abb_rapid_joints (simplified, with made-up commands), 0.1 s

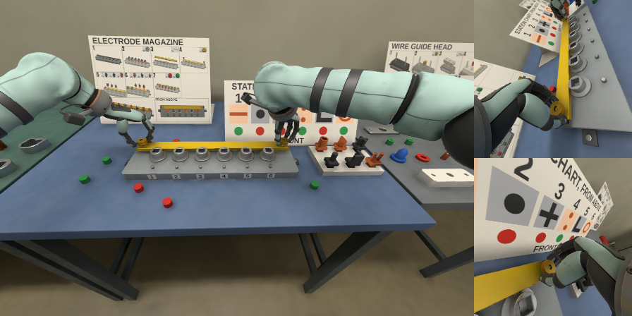R joints 128 47 -94 74 116 -117 145, 700 -165 58, 0 0 -100, 58 -81 0, 25, tips 13 21 105, 19 59 105, 3 58 105. L joints 103 66 -61 67 133 -83 -8, 705 244 55, -1 1 -100, -58 82 1, 26, tips 14 -20 105, 18 -59 105, 4 -58 105. Torso joints 71. Base. Head -3 18. Camera 296 -4 340, 75 -5 -65, -5 -100 2
T_ROB_R: MoveAbsJ [127.6,47.0,-94.2,74.1,115.6,-116.9,145.0], v10, fine, tool0;
T_ROB_R: g_MoveTo 25.2;
T_ROB_R: Set_thumb [13.3,20.9,104.6];
T_ROB_R: Set_index [19.3,59.1,105.4];
T_ROB_R: Set_middle [3.3,58.2,105.4];
T_ROB_L: MoveAbsJ [102.7,66.3,-61.1,66.9,132.9,-83.1,-7.8], v10, fine, tool0;
T_ROB_L: g_MoveTo 25.8;
T_ROB_L: Set_thumb [14.1,-20.0,104.5];
T_ROB_L: Set_index [18.1,-59.1,104.9];
T_ROB_L: Set_middle [3.9,-57.8,105.3];
Set_torso [71.5];
Set_base [0.0,0.0,0.0];
Set_head [-3.0,18.0];

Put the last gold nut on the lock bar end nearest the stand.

T_ROB_R: MoveAbsJ [121.7,55.0,-85.1,84.2,101.9,-104.3,120.3], v500, fine, tool0;
T_ROB_R: g_MoveTo 33.7;
T_ROB_R: Set_thumb [13.3,16.0,104.6];
T_ROB_R: Set_index [18.8,63.0,105.4];
T_ROB_R: Set_middle [3.3,62.8,105.4];
T_ROB_L: MoveAbsJ [105.2,71.7,-67.6,80.0,115.1,-71.5,22.2], v600, fine, tool0;
T_ROB_L: g_MoveTo 32.3;
T_ROB_L: Set_thumb [14.1,-16.3,104.5];
T_ROB_L: Set_index [18.1,-62.1,105.0];
T_ROB_L: Set_middle [3.9,-61.3,105.3];
Set_base [0.1,0.0,0.0];
